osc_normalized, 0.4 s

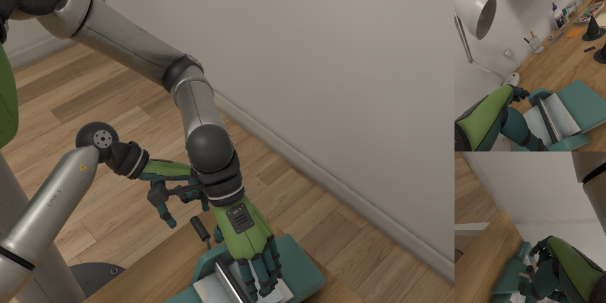R 378 216 127, 60 -23 -76, 36 93 1, 38, tips 14 10 123, 15 82 126, 6 44 71, -10 41 63, -22 40 57. L 525 172 153, 0 0 -100, -93 36 0, 96, tips 15 15 122, 21 -106 124, 4 -108 125, -13 -107 122, -28 -104 103. Camera 722 -119 849, -40 53 -75, 80 60 0

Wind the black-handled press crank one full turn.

[-0.208, 0.049, 0.260, 0.000, 0.000, 0.000, -0.45, 0.000, -0.099, -0.007, -0.002, 0.110, -0.017, 0.000, 0.000, 0.000, 0.000, 0.001, 0.010, 0.006, -0.004, 0.010, -0.118, 0.331, 0.253, 0.000, 0.000, 0.000, -1.00, 0.000, 0.000, 0.000, 0.000, 0.000, 0.000, 0.000, 0.000, 0.000, 0.000, 0.000, 0.000, 0.000, 0.000, 0.000]
